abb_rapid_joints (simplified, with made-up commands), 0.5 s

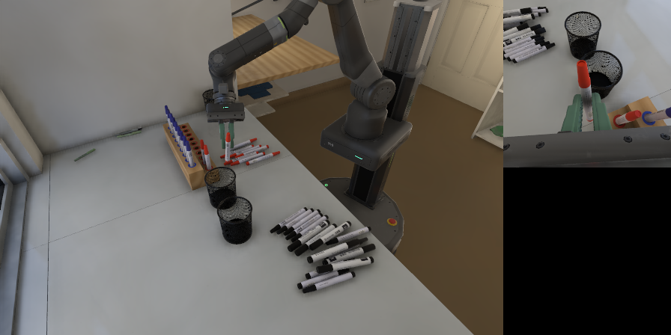R joints 25 39 70 48 64 -100, 636 -152 966, 46 52 -72, 80 -59 9, 12. Torso joints 397. Base. Camera 1084 435 1503, -51 -56 -65, -71 70 -4
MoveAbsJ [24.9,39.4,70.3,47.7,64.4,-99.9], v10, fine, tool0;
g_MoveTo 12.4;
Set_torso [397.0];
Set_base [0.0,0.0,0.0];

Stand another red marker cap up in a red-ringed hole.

MoveAbsJ [37.6,45.7,66.1,63.1,66.1,-101.9], v300, fine, tool0;
g_MoveTo 0.4;
Set_base [-0.1,0.0,0.0];
